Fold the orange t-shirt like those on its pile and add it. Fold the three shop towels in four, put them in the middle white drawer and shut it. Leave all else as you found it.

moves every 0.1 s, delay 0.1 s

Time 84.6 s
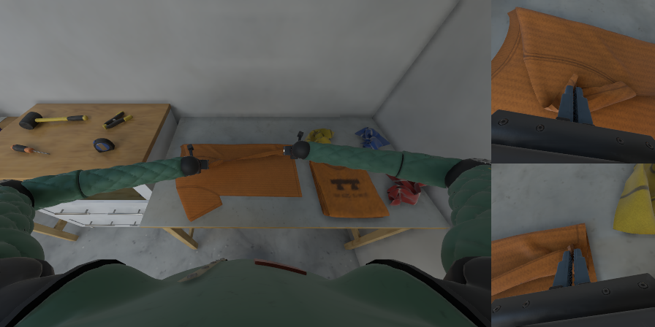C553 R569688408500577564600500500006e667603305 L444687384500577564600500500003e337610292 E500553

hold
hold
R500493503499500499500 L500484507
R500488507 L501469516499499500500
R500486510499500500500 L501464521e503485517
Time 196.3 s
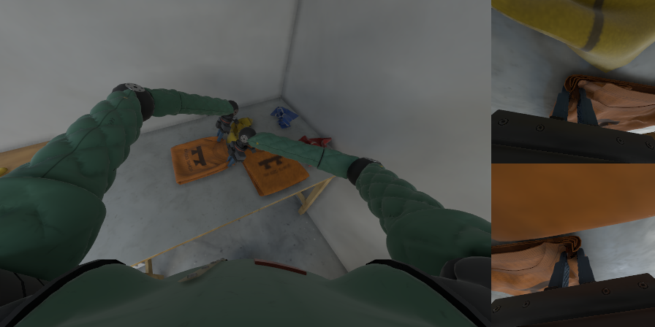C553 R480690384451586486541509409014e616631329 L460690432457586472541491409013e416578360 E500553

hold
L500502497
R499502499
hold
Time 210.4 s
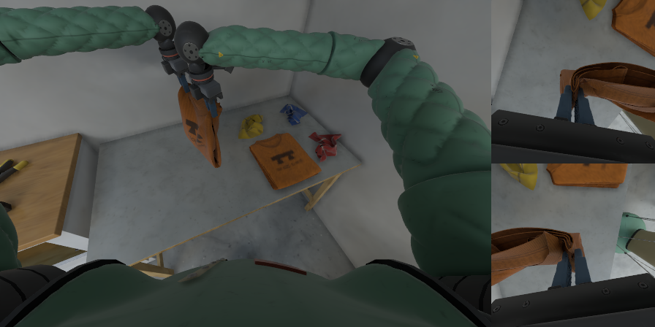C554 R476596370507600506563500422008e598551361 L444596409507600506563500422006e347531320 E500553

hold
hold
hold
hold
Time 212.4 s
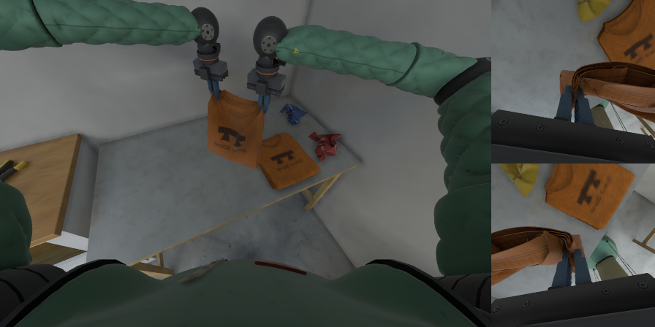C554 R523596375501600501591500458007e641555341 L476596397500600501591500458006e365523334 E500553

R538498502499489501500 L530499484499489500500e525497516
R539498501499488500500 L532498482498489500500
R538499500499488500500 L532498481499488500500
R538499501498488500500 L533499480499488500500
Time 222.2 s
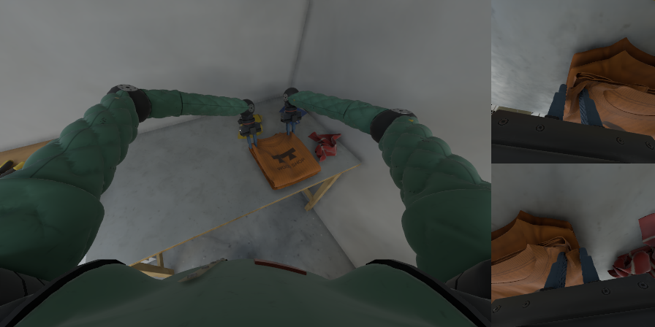C554 R574679432511590459596501528026e623591345 L515679405519588457591501541025e412579358 E500553

R510499503503505500500 L488499494501500500500
R509498503503505500500 L488498494502500501500
R509497503502506501500 L489498494502500501503
R508497503502506501500 L490498495e499501499
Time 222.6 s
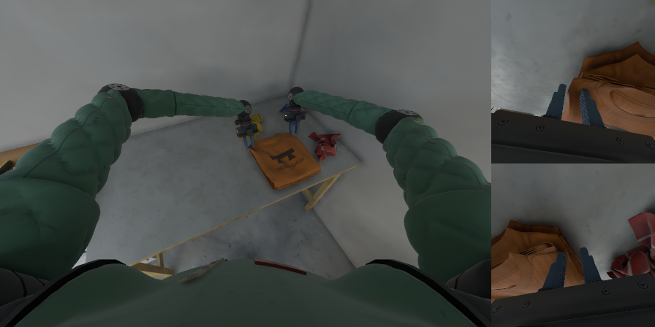C554 R579679434508592461598500521025e626591344 L510679403518589459591500541028e407578356 E500553

R507495502504506500507 L492495496502500501504
R506490502507506500500 L493490496505500503500
R505482501509507501511 L493483496508500503504
R504474501509508501500 L494474497508500503500
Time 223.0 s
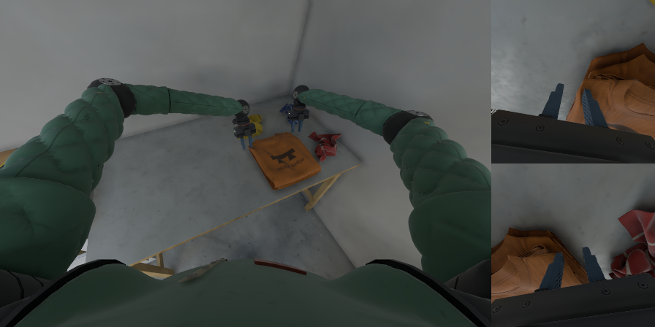C554 R582676435504595468599500511037e631590341 L507676402515592464591501541036e403573356 E500553

R503467501509508500504 L495467498508500504504e497477501
R501462502509507500500 L496462499508500504500e500472502
R500468501507506501500 L496468500506500503500
R500485499503503501500 L497485499
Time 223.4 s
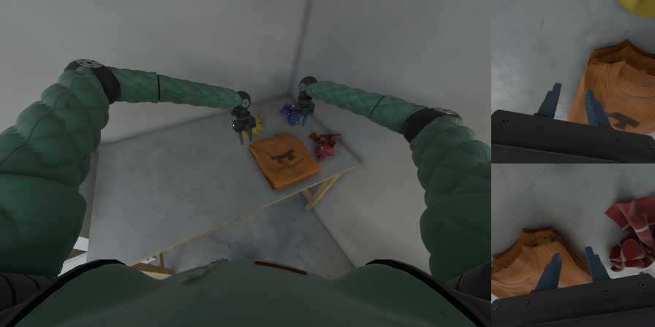C554 R583663437500598481600500500040e641585336 L505663402511596476591500541040e398562356 E500553

R500496500
hold
hold
R519510501503503499497 L484495488503500501500
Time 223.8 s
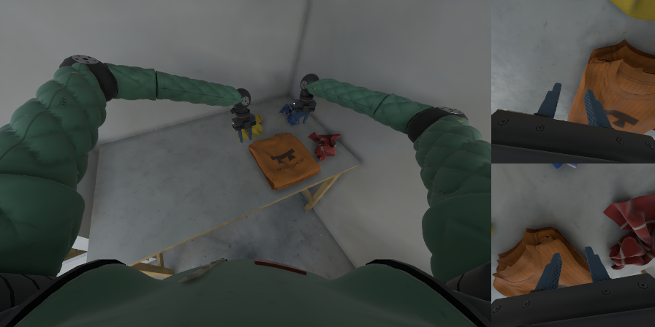C554 R583662437499598482600501498040e642583335 L505662402510597476591501541040e397559356 E500553

R539521503506506499505 L469490476506500502500
R544525503507507499500 L462489471506500502500
R538523504508506499500 L462490472506501502500
R530523504508506499500 L461492475506501502500e471486485
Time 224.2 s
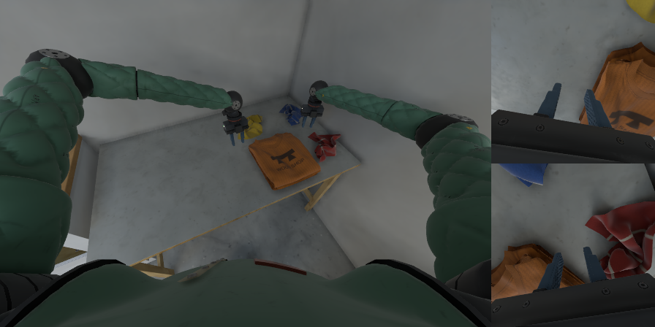C554 R598671439499599490600500490035e648586331 L492659393507598484591500541040e385554351 E500553

R525524503507506499497 L460493476505500503500e472485484
R516523503506505499507e495512501 L460493476505500503500e472489481
R509522501504504499500 L460494476505500503500e470493480
R505520500 L458493475505500502500e468494477
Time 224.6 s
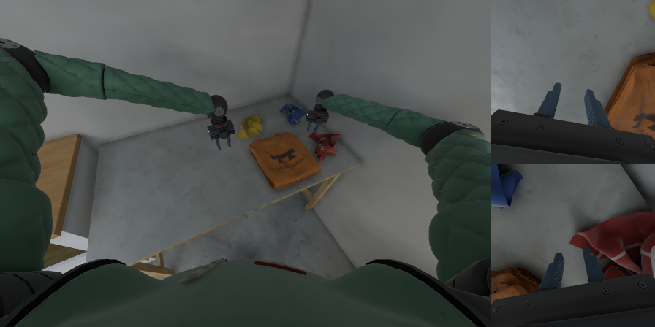C554 R608681441500600499598500482032e652589327 L476655383504600493592500540040e370546342 E500553

R503520498 L458494474504500502500e468496476
R501514499 L462493477504500502500e473496478
R501512499 L466495479503500502500
R500509499 L471497483
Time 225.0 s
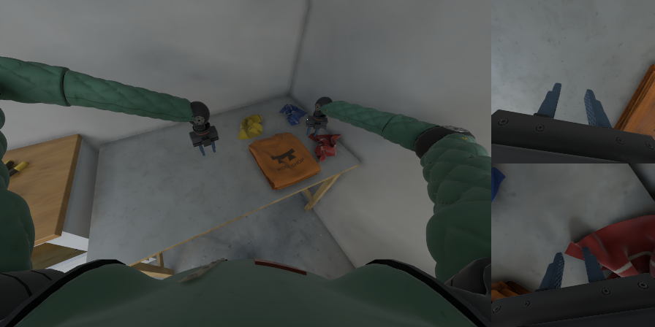C553 R610690441500600500598500481032e651593327 L459653373501600500592499540040e355542330 E500553

R500506499 L474497485
R499503499 L478496487
R500502499 L482497489
R500502499 L490498493e498499497
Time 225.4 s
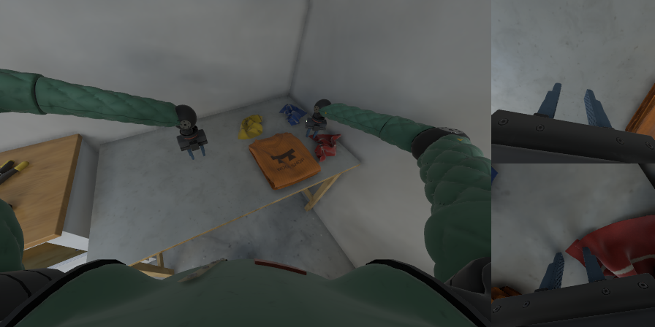C553 R610692441500600500598500481033e650594327 L449652367500600500592500540040e345543321 E500553

L497498497
R500501499
hold
hold
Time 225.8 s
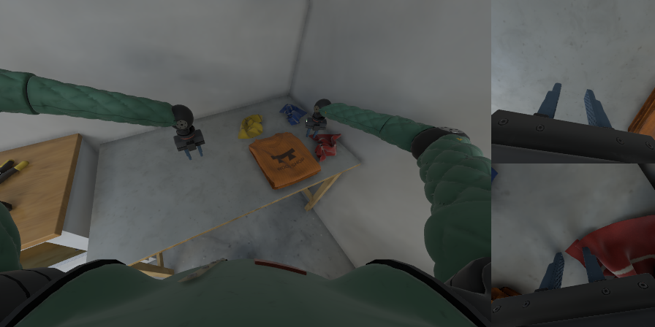C553 R610692442501600500598499481033e649594328 L447651367500600500592500540040e343541319 E500553

hold
hold
L501498498
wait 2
L500499499
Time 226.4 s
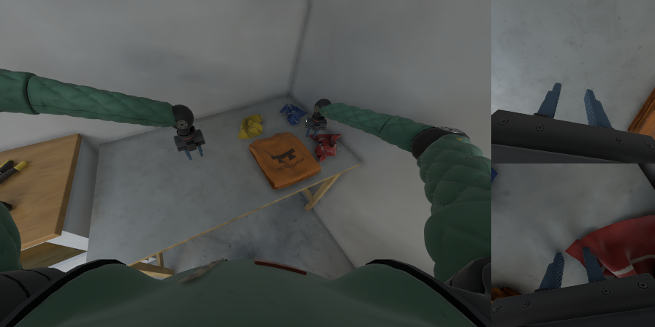C553 R610692442501600500598499481033e649594328 L447651366500600500592500540040e343541319 E500553

hold
R499501499500500501493
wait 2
R500501498
R500501498500500500493
hold
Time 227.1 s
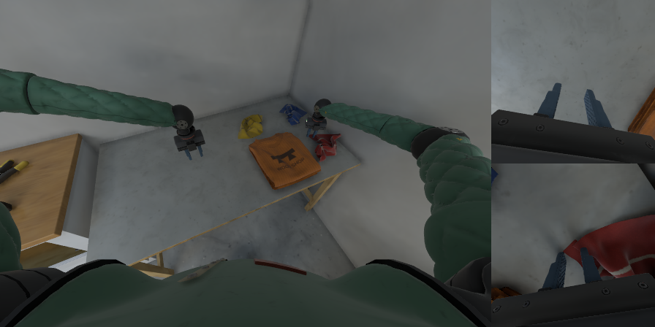C553 R610692442501600500598500481026e650594328 L447651366500600500592500540040e343541319 E500553

hold
hold
R499501498500500501494
hold
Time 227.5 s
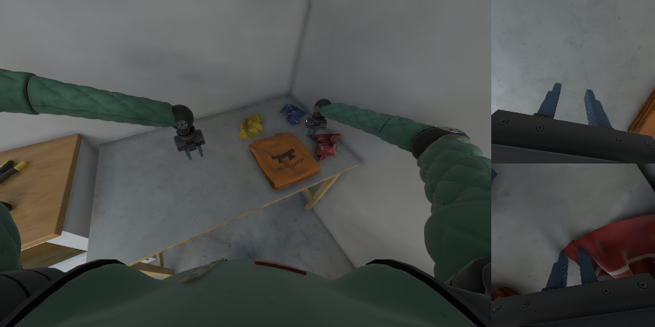C553 R610692442501600500598499481013e650594328 L447651366500600500592500540040e343541319 E500553

hold
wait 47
R499501498500500501494
hold
hold
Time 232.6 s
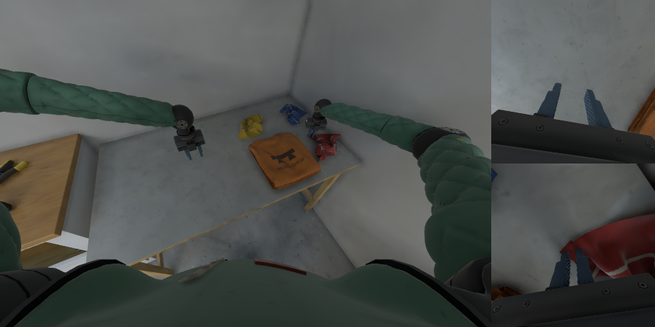C553 R610692442500600501598500481005e650594328 L447651366500600500592500540040e343541319 E500553

R499501499500500500503
R499501499500500500495
hold
hold
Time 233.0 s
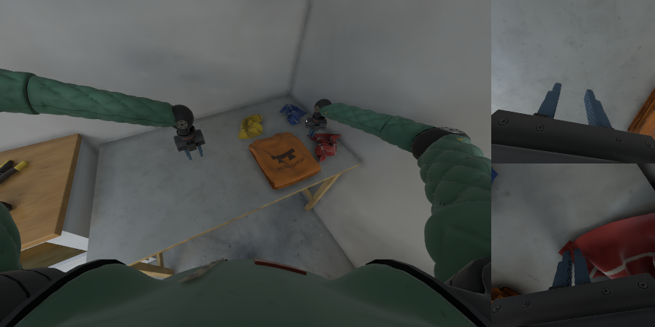C553 R610692442501600501598500481006e650594328 L447651366500600500592500540040e343541319 E500553

hold
R499501498
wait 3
R499499498
R499496498
R500490498
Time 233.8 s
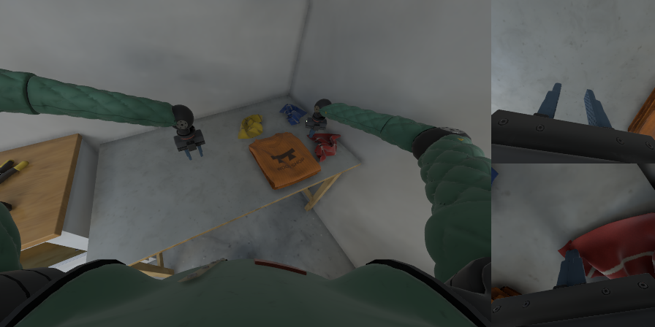C553 R610692442500600501598500481000e650594327 L447651366500600500592500540040e343541319 E500553

R500483498
R500476498
R500472497
R501476497
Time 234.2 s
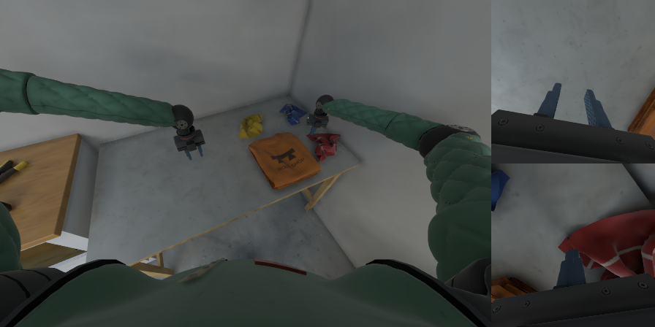C554 R610684441500600501598500481000e652591326 L447651366500600500592500540040e343541318 E500553

R500487498
hold
R499499499
hold
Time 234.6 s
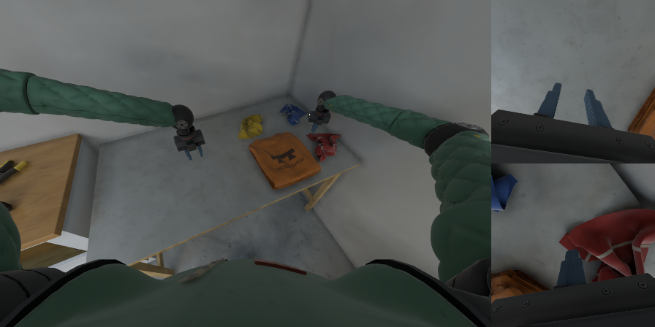C553 R610680441500600501598500481000e654589326 L447651366500600500592500540040e343541319 E500553

R500501499500503500514
R499505500500508500509
R499508501500511500517
R499510501500513500500
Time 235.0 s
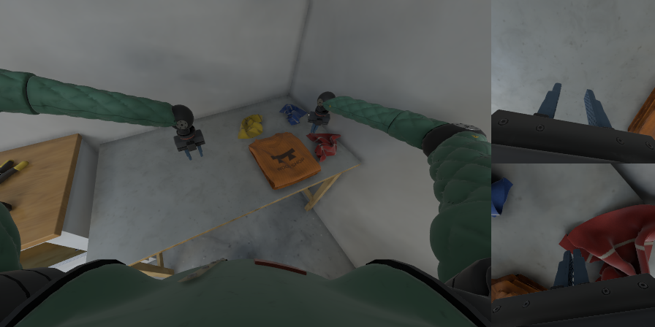C553 R610682441500600500596500473008e653590326 L447651366500600500592500540040e343541319 E500553

R500510501500513500518
R500510500500513500500
R500510499500510500500
R499512499
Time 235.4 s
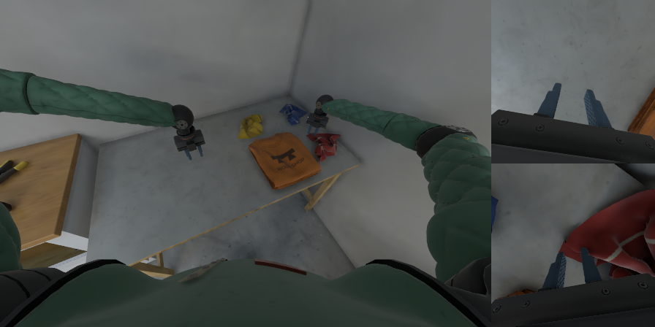C554 R610687442500600500590500455026e651592327 L447651366500600500592500540040e343541318 E500553

R499511499
R500508499
R500505499
hold
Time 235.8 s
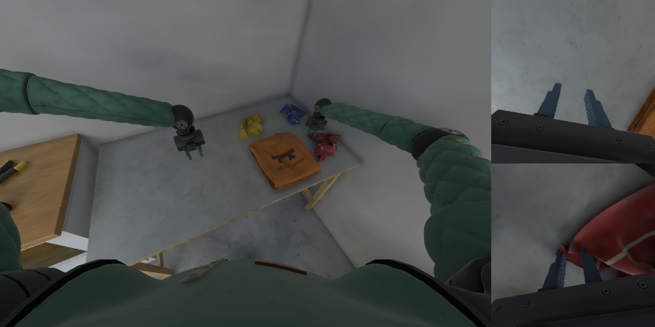C553 R610692442500600500589500454026e649595327 L447651366500600500592500540040e343541319 E500553

hold
R500501499500500500494
hold
R500500498500500500493
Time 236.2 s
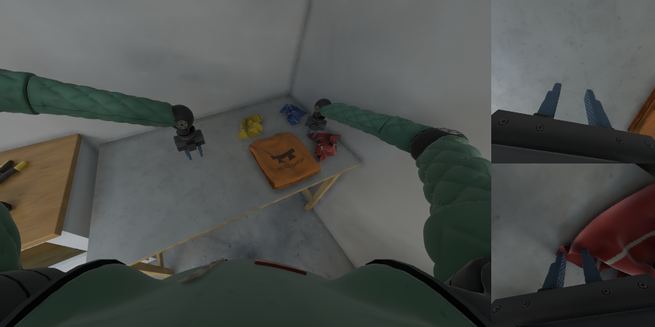C553 R610692442500600500589500454025e649595328 L447651366500600500592500540040e343541319 E500553

hold
hold
R499501498500500500496
hold
hold
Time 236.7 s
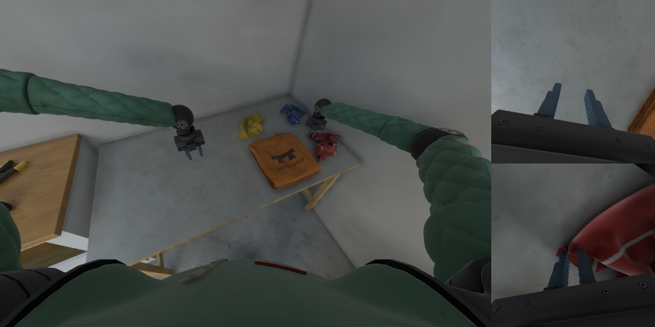C553 R610692442501600500588499453016e649595328 L447651366500600500592500540040e343541319 E500553

R500500499500500501494
hold
hold
hold
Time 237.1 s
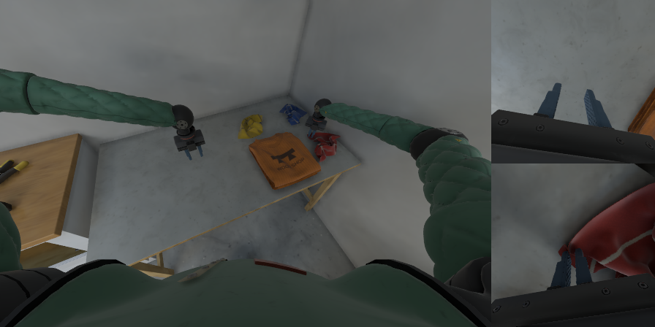C553 R610692442500600500588500453009e649595328 L447651366500600500592500540040e343541319 E500553

R499500498500500500497
hold
R500500498500500500504
hold
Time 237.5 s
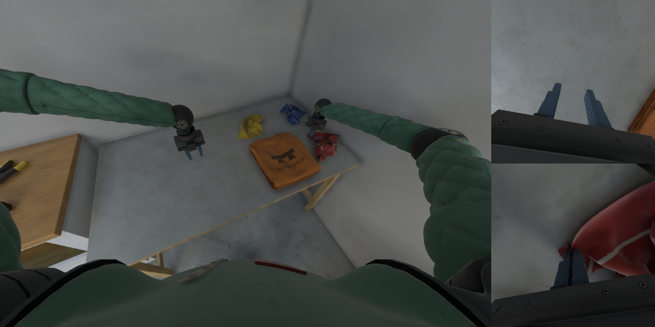C553 R610692442500600500588500453005e649595328 L447651366500600500592500540040e343541319 E500553

R500500498500500500495
hold
hold
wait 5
R502481497500501500500 L496498497501504500500
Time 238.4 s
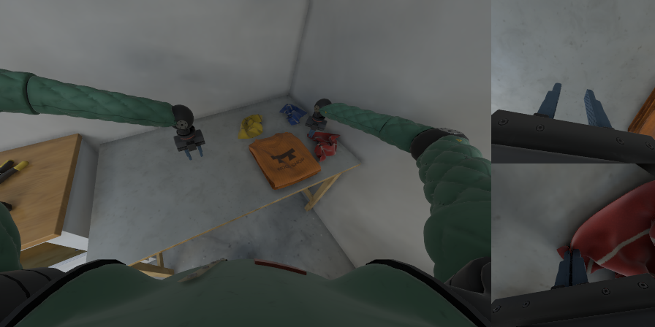C553 R610692442500600500588500453002e649595327 L447651366500600500592500540040e343541319 E500553

R504461496500502500500 L493497496503508501500
R505450496500503500500 L491496495503509501500
R504451494500503500500 L491496494503509501500
R504450495500503500500 L491496494503509501500
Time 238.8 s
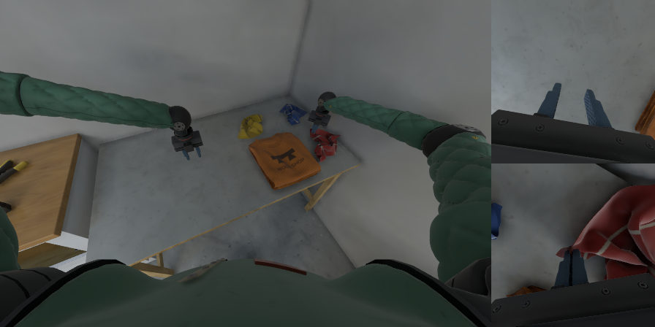C554 R611679441500600500587500451002e654589325 L445651365500600503595500532040e341541316 E500553

R505452494 L491497495503510501500e493508493
R505453494499502500500 L491498496503510500500e491517490
R506454493499503500500 L490498495504510500500
R505453493500503500500 L490498495504510500500
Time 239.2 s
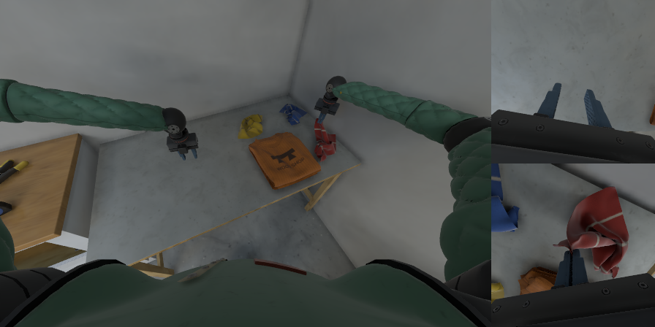C553 R614659439500600500585500448002e660580322 L441650363499600507598499517040e336543311 E500553

R506453492500503500500 L490498495504510500500
R506452492500503500500 L491498494504510501500
R506453492500503500500e502481502 L491498494503510501500
R504452493 L490498495503510500500
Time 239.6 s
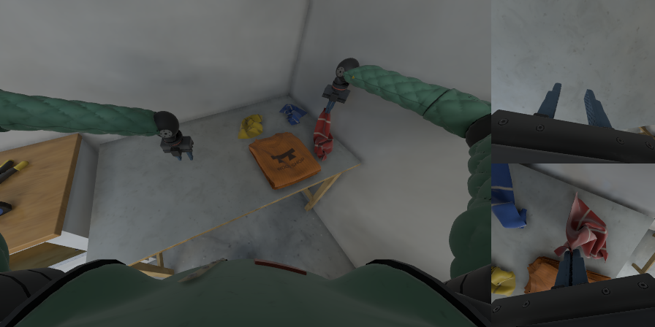C553 R616639436500600501583500444002e666573318 L437649361500599513600499502040e331545304 E500553

R502453494500502500500 L490498495504510500500
R501450495500503500500 L489498495505511499500e489509483
R500448495499503500500 L489497495505511499500e486515479
R498446494499503500500 L489498494505510499500
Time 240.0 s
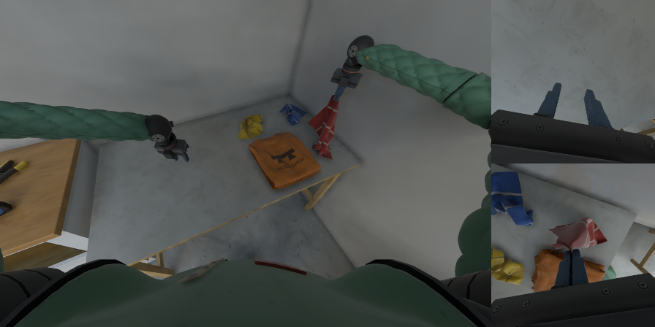C553 R618618434500600501581500441002e669564316 L433649360503598519599499486040e326546296 E500553

R497445494500503500500 L490498494506510498500
R496448494500503500500 L490498495506511498500
R495449494500503500500 L490497495505511498500
R494456494500503500500 L490497495505511499500
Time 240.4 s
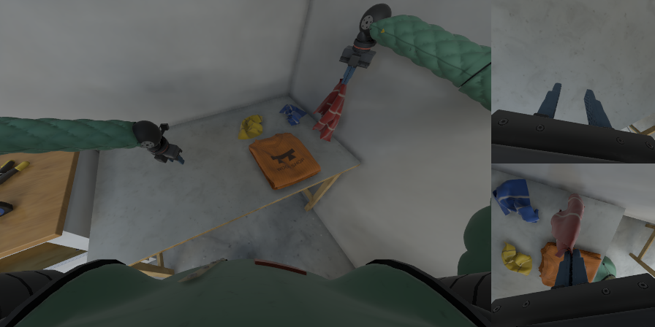C553 R617596432500600501578500437002e669556316 L428649358509596526595499470040e320551285 E500553

R492464494500503500500 L490497495506511499500
R488470493500503500500 L490498495505511498500
R482476491500504500500 L491498494504510497500
R473479489500505500500 L491498495505510497500
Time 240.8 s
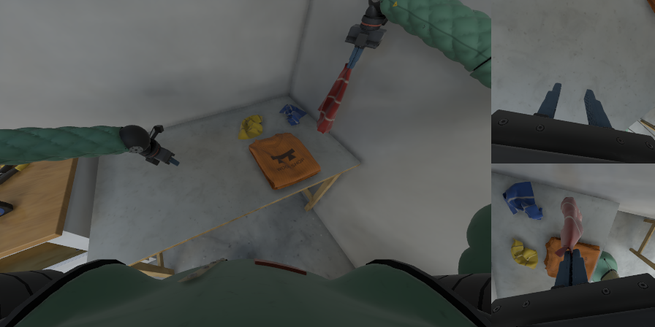C553 R613580430500600501575500434002e668551318 L424648356516594531589500455040e316553274 E500553

R464481487500505500500 L491497495505510497500
R456484484500505500500 L491497495504510497500e495508479
R451485482499505500500e484495516 L491497495504510497500
R448487481499506500500e482493518 L492498495504510497500
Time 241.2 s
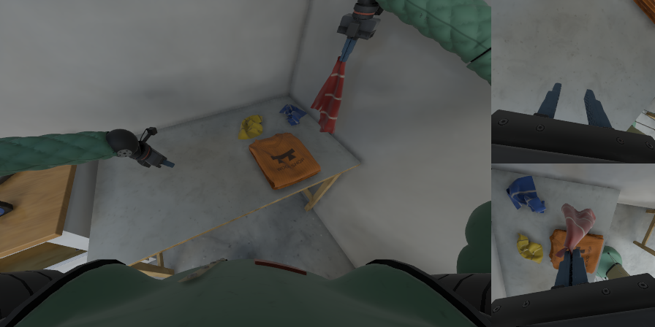C553 R598572425500600501570500429002e665548321 L420647355525591534581499441040e313555262 E500553

R449488481500505501500e483485516 L493497496504510497500
R451495481500505501500e483482515 L494498496504509497500
R455496482500505501500 L495498496504508497500
R457498483500504501500 L496497497503507497500
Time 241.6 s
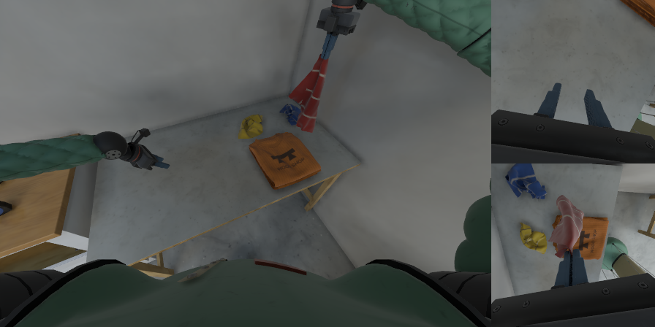C553 R576568417501600500564500423002e660541326 L417647353534587535571500430040e311556252 E500553

R457500483500503500500 L497497497502505497500
R457500483500503500500 L497497498502505497500
R459499484500503501500 L497498498502505498500
R457499483500503501500e476497519 L497498497502504498500
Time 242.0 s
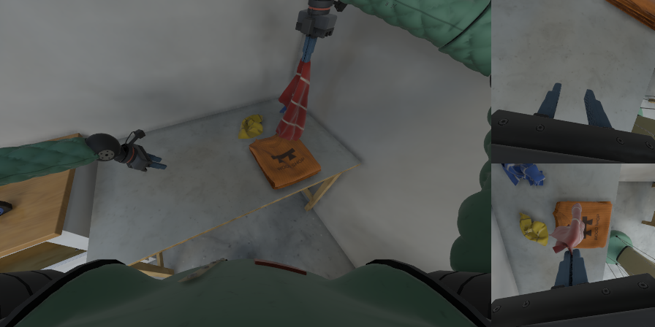C553 R557568410501600501560500420002e653540333 L415646352541584534565499424040e310557247 E500553

R457499482500503500500 L498497496502504497500
R458499482500503500500 L498497497502505497500
R458500482500503500500 L498497497502505498500
R458500483500504501500 L498498498502505498500
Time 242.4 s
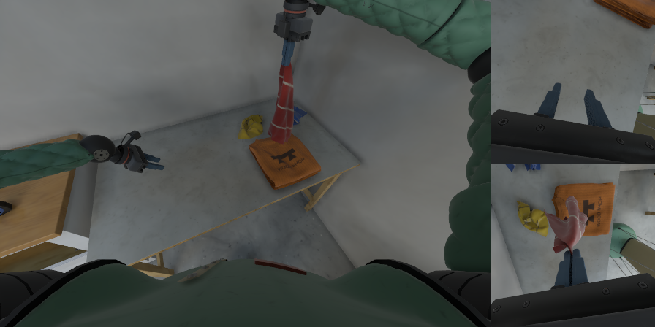C553 R538568403501600501556500417002e644539340 L414646352547582534559499420040e310558243 E500553

R457500483500504501500 L498498498502504497500
R458500483500503500500e467496519 L498498498502504497500
R458500482500503500500 L498498497502505498500
R458500481500503501500 L498498497502505498500
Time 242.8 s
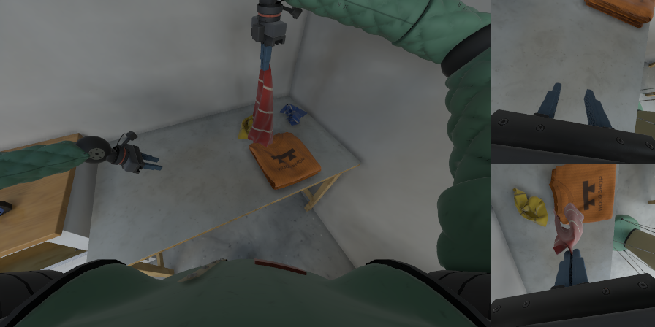C553 R519569396501600500552500415002e633537347 L412646351552579533554499416040e310558240 E500553

R458500481500503501500 L499498497502504498505
R458501481500503500500 L499498497502504497500
R459502481500503500500 L498498498501503497500
R458503481500503501500 L498499498501503498500
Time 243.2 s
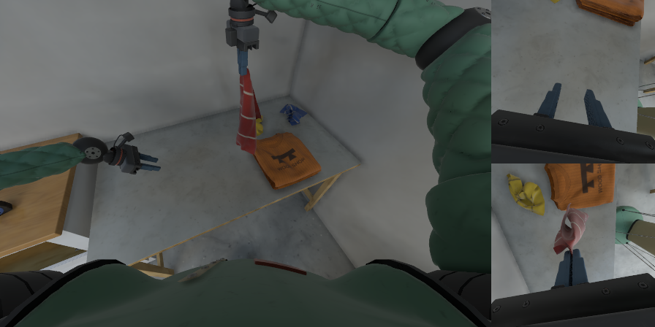C553 R500570389501600500548500412002e620536353 L412645350557576531548500412045e310559238 E500553

R459505482500503501500e463499513 L499498497501503498500
R460506482500503500500 L499498497501503497500
R460506481500503500500 L499498498502503497505
R460507481500503501500 L499498498502503498500
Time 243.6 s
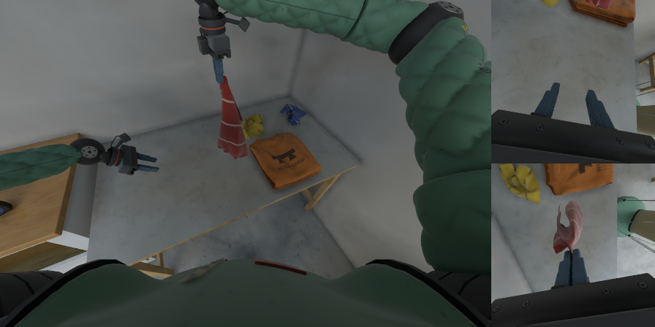C553 R481572381501600500544500410002e605535359 L410645350562573530544499410045e310559236 E500553

R462508482500503501500 L499498498501503498500
R478504489
hold
hold
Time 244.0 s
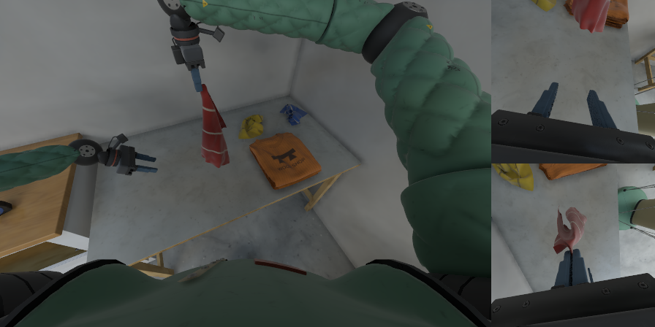C553 R467576375500600500541500409002e592535362 L410645350565571528540500409050e311559235 E500553

hold
hold
hold
R500499498 L500499498
